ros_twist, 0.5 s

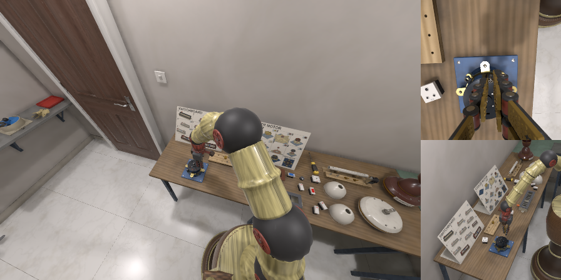R 523 296 138, 0 -1 -100, -98 21 0, 8. Base. Camera 55 201 958, 64 4 -77, 7 -100 0

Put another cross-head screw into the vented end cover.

twist: {linear: {x: -0.034, y: 0.046, z: -0.057}, angular: {x: 0.00, y: 0.00, z: 0.00}}
gripper: {position: 0.000}
cmd_vel: {linear: {x: 0.000, y: 0.000}, angular: {z: 0.000}}
